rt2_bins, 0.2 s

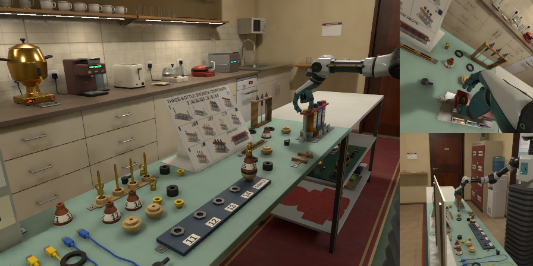R 435 -639 147, -12 6 -99, 89 -44 -14, 40, tips 16 18 125, 24 73 125, 7 73 125, -10 41 66, -21 39 60. Base. Camera 333 780 459, 39 -87 -29, -92 -40 -3

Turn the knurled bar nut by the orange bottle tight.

0 124 130 135 127 124 156 168 128 129 128 128 128 128 128 128 128 128 128 128 128 128 128 128 128 128
